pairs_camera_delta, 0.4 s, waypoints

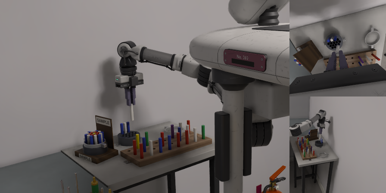R -58 25 1613, 6 97 22, 83 -17 53, 10. Camera 576, -6 -97 -24

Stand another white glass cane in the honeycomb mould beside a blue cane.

position x=-6 y=+3 z=+15 rotation rx=+0.7 ry=+0.0 rz=+0.1 grip=-10
